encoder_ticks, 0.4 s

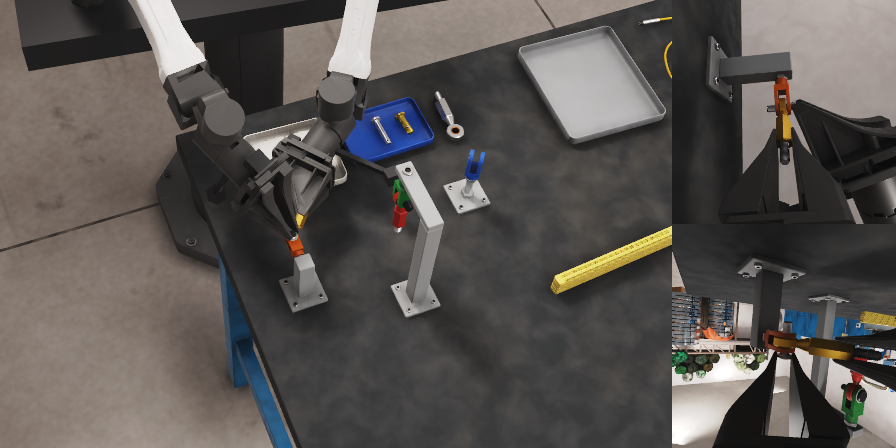R joints 15 51 65 -6 72 -7, 703 -78 95, 78 52 -34, -56 83 -1, 13. L joints 29 61 82 -53 74 -90, 665 -45 77, 71 -71 0, 0 0 100, 13. Camera 1540 -300 1452, -51 18 -84, 26 96 5
2220,2630,2791,1981,2871,1969,13,2382,2744,2980,1446,2895,1025,13

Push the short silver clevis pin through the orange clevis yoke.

2220,2631,2791,1981,2870,1969,19,2382,2744,2980,1446,2895,1025,9
